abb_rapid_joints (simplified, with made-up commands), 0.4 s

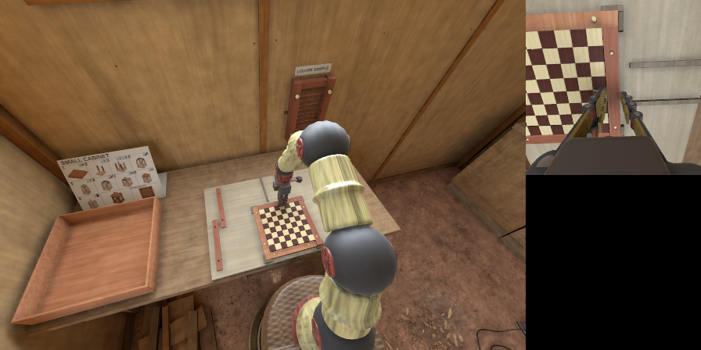R joints 2 24 40 85 0 30 -96, 594 -19 59, 0 0 -100, 100 8 0, 29. Torso joints 303. Base. Camera 55 178 969, 62 -11 -77, -18 -98 0
MoveAbsJ [2.0,24.4,40.4,84.8,-0.3,29.8,-96.2], v10, fine, tool0;
g_MoveTo 29.1;
Set_torso [303.0];
Set_base [0.0,0.0,0.0];

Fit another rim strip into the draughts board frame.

MoveAbsJ [2.0,24.1,40.3,85.0,-0.3,30.0,-96.2], v10, fine, tool0;
g_MoveTo 41.1;
